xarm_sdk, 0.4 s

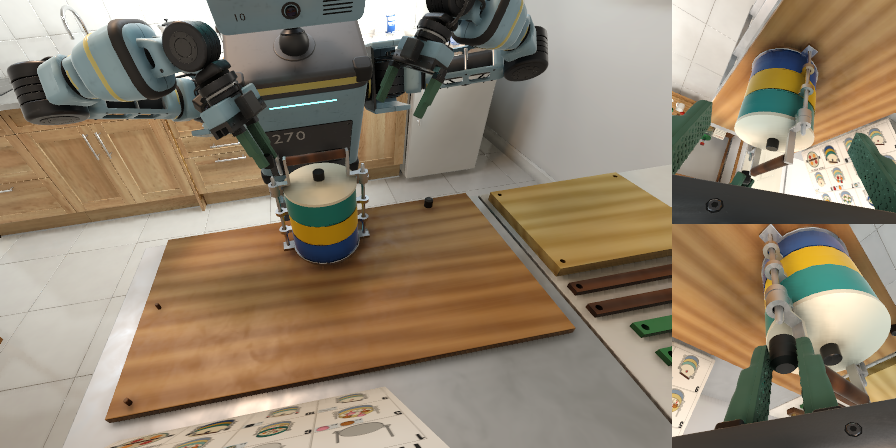R 416 -95 1117, 20 36 -91, -87 50 0, 21. L 325 197 1149, 21 -50 -84, 92 39 0, 110. Base. Camera 973 -30 1410, -75 8 -66, 16 98 -7
right.set_servo_cartesian([416.2, -94.6, 1117.4, 180.0, 24.2, -119.7])
right.set_gripper_position(162)
left.set_servo_cartesian([324.9, 197.1, 1149.3, -179.8, 32.8, 113.3])
left.set_gripper_position(848)
base.move(0.0, 0.0, 0.0)

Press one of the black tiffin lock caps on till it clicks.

right.set_servo_cartesian([416.8, -94.3, 1095.1, 179.9, 24.2, -119.8])
right.set_gripper_position(10)
left.set_servo_cartesian([325.2, 196.9, 1149.3, -179.8, 32.8, 113.3])
